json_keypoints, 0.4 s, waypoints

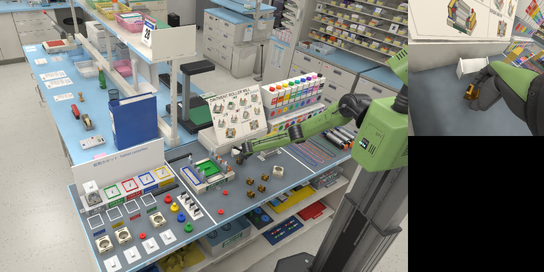R 301 -614 16, 13 -11 -98, -65 -76 0, 41, tips 15 19 124, 24 75 125, 6 75 125, -10 40 66. Base. Camera 1030 625 1209, -29 -76 -58, -95 32 5
{"arm": {"points": [285.2, -601.2, 134.6, 321.2, -591.3, 16.5, 281.4, -637.6, 16.3], "thumb": [15.1, 18.8, 124.4], "index": [23.9, 74.7, 125.3], "middle": [6.0, 75.0, 125.1], "ring": [-10.0, 40.3, 66.5]}, "base": [0.0, 0.0, 0.000]}

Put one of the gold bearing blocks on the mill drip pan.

{"arm": {"points": [285.7, -599.5, 132.5, 314.9, -598.4, 14.3, 288.0, -629.7, 14.6], "thumb": [15.1, 22.8, 124.5], "index": [23.9, 59.3, 125.4], "middle": [6.0, 60.4, 125.0], "ring": [-10.0, 40.3, 66.6]}, "base": [-0.1, 0.0, 0.000]}
